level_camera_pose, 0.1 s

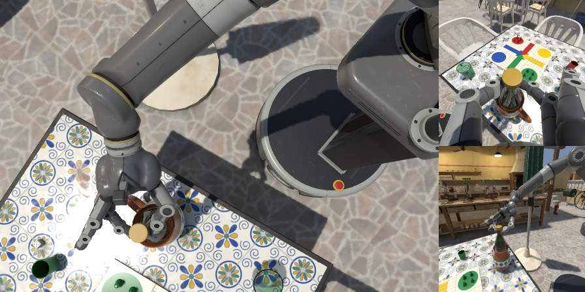R -147 672 -67, 6 58 -81, -100 0 -7, 20, tips 0 -23 175, 30 107 171, 0 20 177, -30 96 176. Camera 960, 1 99 14, 100 -1 0
R463668233506558419400500493020t500500500i500500500m500500500r500500500

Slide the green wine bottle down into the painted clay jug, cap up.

R463675234505558418400500493005t500519493i500502500m500472488
